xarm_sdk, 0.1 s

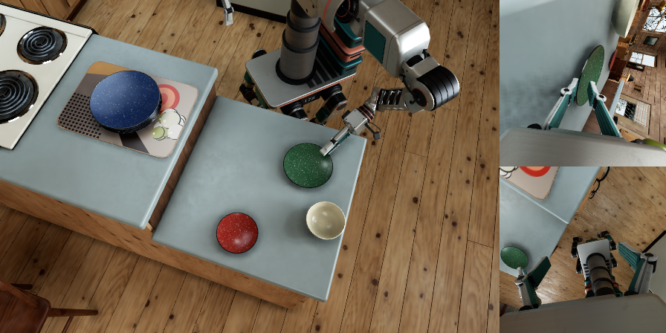R 416 52 365, 0 0 -100, 0 -100 0, 144. L 225 537 27, 87 19 -46, 44 10 89, 25. Camera 762 1001 1288, -18 -38 -91, -90 44 0
right.set_servo_cartesian([415.7, 51.7, 364.9, -180.0, 0.0, 0.0])
right.set_gripper_position(849)
left.set_servo_cartesian([224.7, 537.4, 26.9, 117.1, 0.1, 102.5])
left.set_gripper_position(147)

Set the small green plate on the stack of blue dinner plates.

right.set_servo_cartesian([415.7, 52.0, 364.9, -180.0, 0.0, 0.0])
right.set_gripper_position(850)
left.set_servo_cartesian([228.3, 538.7, 26.3, 117.1, 0.1, 102.5])
left.set_gripper_position(148)
